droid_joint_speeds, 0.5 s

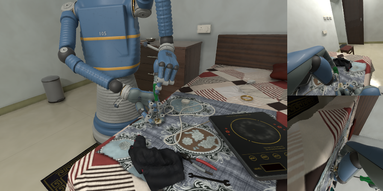R joints 53 -10 79 57 -69 -1 -133, 587 444 24, 73 56 -40, -64 76 -11, 20, tips 26 42 198, 28 105 200, 11 72 101, -19 69 90. L joints 123 17 -22 132 -26 68 30, 569 447 197, 35 -23 -91, -89 -37 -24, 4, tips 27 -54 198, 29 -96 201, 11 -71 102, -19 -68 91. Torso joints 150. Camera 1341 551 518, -89 -20 -41, -19 98 -6

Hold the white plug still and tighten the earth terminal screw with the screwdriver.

[0.00, 0.00, 0.00, 0.00, 0.00, 0.00, 0.00, 0.96, 0.000, 0.000, 0.000, 0.000, 0.000, 0.000, 0.000, 0.000, 0.000, 0.000, 0.000, 0.000, 0.03, -0.01, 0.04, 0.06, 0.13, 0.02, 0.01, 1.00, 0.000, 0.000, 0.000, 0.000, 0.000, 0.000, 0.000, 0.000, 0.000, 0.000, 0.000, 0.000, 0.000]
